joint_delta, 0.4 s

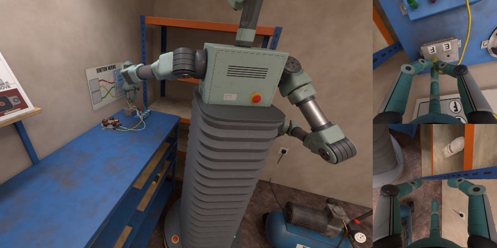R joints -51 22 20 131 -148 58 -158, 200 -317 838, 55 25 -80, 64 -74 21, 59, tips 0 -38 146, 32 19 147, -32 19 147. L joints 60 47 -47 43 96 -107 18, 547 551 942, 0 0 -100, -100 8 0, 4, tips 0 9 147, 11 -6 147, -7 -4 146. Torso joints 491. Base. Camera -654 284 1427, 87 -12 -48, -9 -99 9

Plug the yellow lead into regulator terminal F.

R502500499501496503502501t500499501i500501500m499500500 L493490500477486523477497t500498499i499501499m501501500 B500500500
